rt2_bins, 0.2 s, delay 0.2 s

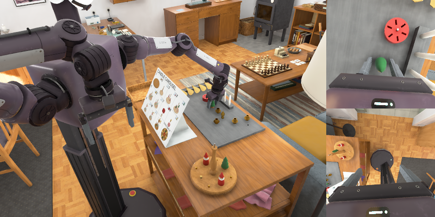R 292 -164 1242, 0 0 -100, -50 -87 0, 110. L 322 668 806, -23 13 -96, 50 87 -1, 50. Base. Camera 690 -515 1651, -43 70 -57, 88 47 -9

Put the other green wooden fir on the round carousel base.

0 128 128 128 128 128 128 0 128 128 127 127 128 128 231 128 128 128
